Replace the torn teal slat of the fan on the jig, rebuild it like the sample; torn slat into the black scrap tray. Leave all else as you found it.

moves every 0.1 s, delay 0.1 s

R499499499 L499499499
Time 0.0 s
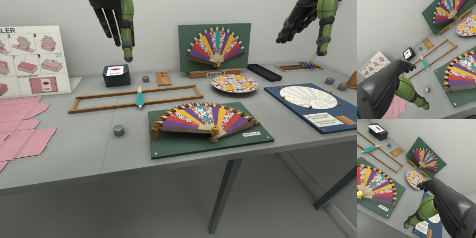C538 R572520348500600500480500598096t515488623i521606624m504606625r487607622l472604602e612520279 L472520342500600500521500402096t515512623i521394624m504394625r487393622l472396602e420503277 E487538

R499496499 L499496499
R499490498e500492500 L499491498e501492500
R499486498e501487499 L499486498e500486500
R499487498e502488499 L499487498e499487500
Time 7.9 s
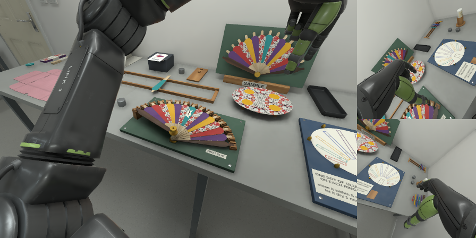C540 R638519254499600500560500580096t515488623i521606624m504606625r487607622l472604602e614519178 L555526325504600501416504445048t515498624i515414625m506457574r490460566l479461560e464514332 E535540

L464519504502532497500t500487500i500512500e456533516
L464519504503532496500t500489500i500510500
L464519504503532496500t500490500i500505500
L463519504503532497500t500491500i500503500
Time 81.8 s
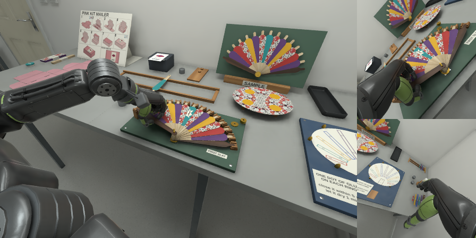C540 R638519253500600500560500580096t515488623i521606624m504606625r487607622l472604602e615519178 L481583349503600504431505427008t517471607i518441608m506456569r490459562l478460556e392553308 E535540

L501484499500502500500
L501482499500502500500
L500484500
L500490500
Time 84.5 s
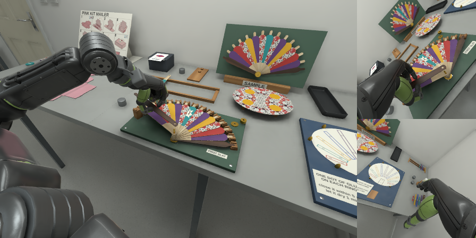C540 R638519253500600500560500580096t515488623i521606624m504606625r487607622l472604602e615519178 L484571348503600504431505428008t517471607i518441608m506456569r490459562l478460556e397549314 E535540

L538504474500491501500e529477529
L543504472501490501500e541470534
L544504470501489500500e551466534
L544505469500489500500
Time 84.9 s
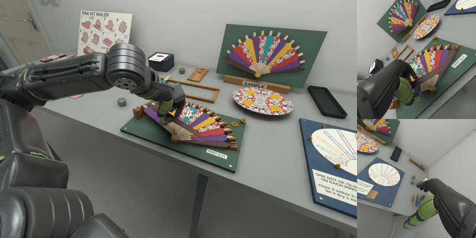C540 R638519253500600500560500580096t515488623i521606624m504606625r487607622l472604602e615520177 L501573336501600505441505419008t517471607i518441608m506456569r490459562l478460556e414537328 E535540

L544505470500489500500
L544505470500489500500
L542507470500489500500
L536516474500491500500e570486506
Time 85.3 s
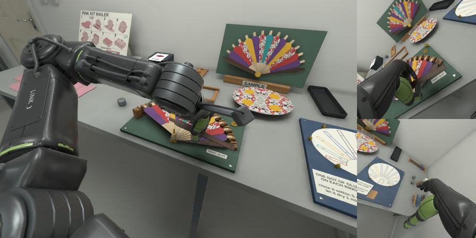C540 R638519253500600500560500580096t515488623i521606624m504606625r487607622l472604602e615519178 L520576323500600506455505411008t517471607i518441608m506456569r490459562l478460556e446525337 E535540

L527526480500494500500e556497502
L513529489500497500500
L502527497
L498520500500499499500
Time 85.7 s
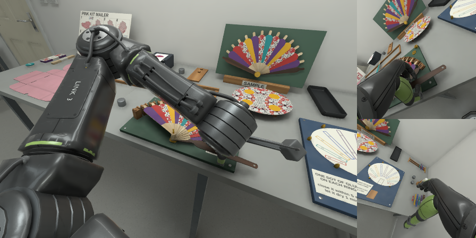C540 R638519253499600500560500580096t515488623i521606624m504606625r487607622l472604602e614519178 L529587316499600506463505407008t517471607i518441608m506456569r490459562l478460556e462527338 E535540

L498514500i500502499
L499506499t500500499i500501500
Lt500501500i500499500
L499500500t500504501i500497500
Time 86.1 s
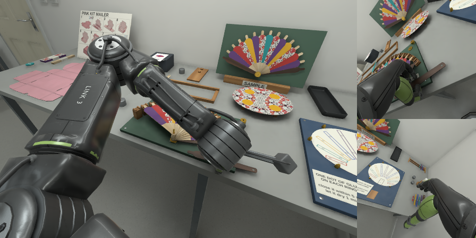C540 R638519253499600500560500580096t515488623i521606624m504606625r487607622l472604602e615519177 L529592316499600506464505407008t517471606i518441608m506456569r490459562l478460556e464529338 E535540

Lt499506501i499494500
Lt500507500i499491499m500500502r500500502l500500502
Lt499507500m500500503
Lt500505500m500500504l501501502
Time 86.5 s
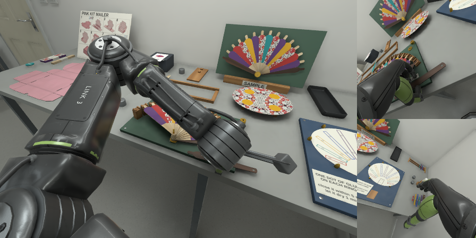C540 R638519253499600500560500580096t515488623i521606624m504606625r487607622l472604602e614519178 L529592316499600506463505407017t517477606i517434608m506456570r490459563l478460557e464529339 E535540

Lt500502500i500498500r500500502l500500501
Lt501496500m500500502l500500501
Lt500495500r500500502l500500501
hold
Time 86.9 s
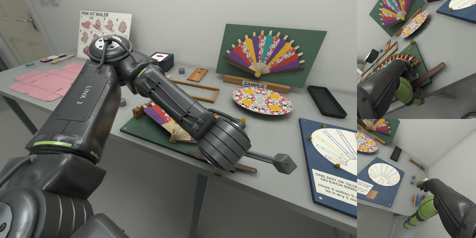C540 R638519253499600500560500580096t515488623i521606624m504606625r487607622l472604602e614519178 L529592316499600506463505407020t517479607i517431607m506457574r490459565l478461559e464529339 E535540

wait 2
Lt500498499
Lt500497499
L498499501
hold
Lt500497499
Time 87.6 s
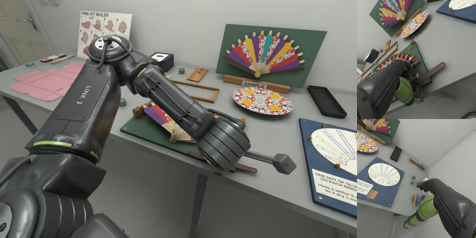C540 R638519253499600500560500580096t515488623i521606624m504606625r487607622l472604602e614519178 L529592316499600506463505407018t517477607i517431607m506457574r490459566l478461559e464529339 E535540

hold
Lt500496499
L499493501
L499482501
L494473504500502500500t499502500i499497500
L486467511500505500500t499504500e464487496
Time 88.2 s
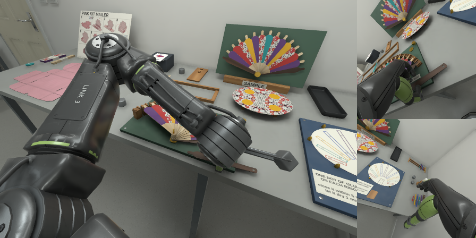C540 R638519253499600500560501580096t515488623i521606624m504606625r487607622l472604602e614519177 L529587316499600506463506407015t517473606i517431607m506457574r490459566l478461559e460526338 E535540

L475473519499508499500t499505500e444496495
L464486526499512499500t500503500
L457496531499514500500
L456500533500514500500
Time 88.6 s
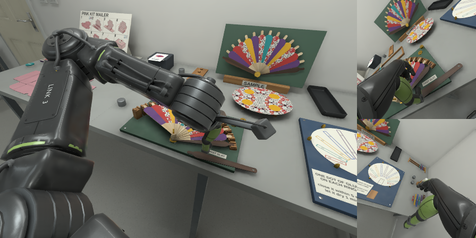C540 R638519253499600500560500580096t515488623i521606624m504606625r487607622l472604602e614519178 L517578326501600505450505413021t516478606i517428607m506457574r490459566l478461559e430531335 E535540

L457500532500515499500
L457500532500515499500
L457500532500514500500
L458500532500514500500
